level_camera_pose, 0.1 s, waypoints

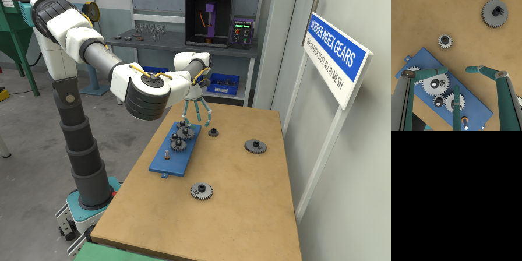R 34 573 915, 22 97 7, 5 6 -100, 49, tips 0 -31 199, 27 16 200, -27 16 199. Base. Camera 694, 1 56 83, 100 -3 0
R508643479522597507505506400049t500500500i500500500m500500500 B500500500

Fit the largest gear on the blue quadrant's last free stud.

R508643479521598506505506400049 B520497536
